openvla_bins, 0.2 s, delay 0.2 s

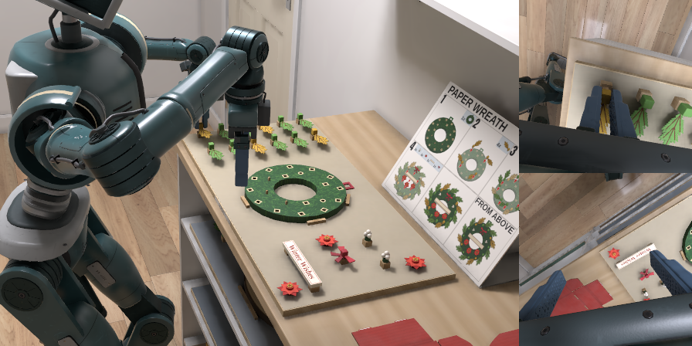R -30 -20 1297, -3 87 50, 0 -50 87, 110. L -158 -133 1996, -6 84 54, 94 -14 32, 12. Base. Camera 1778, 3 -87 -50

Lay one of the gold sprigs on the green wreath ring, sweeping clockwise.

128 128 128 128 128 128 255 133 124 117 130 111 116 27 128 128 128
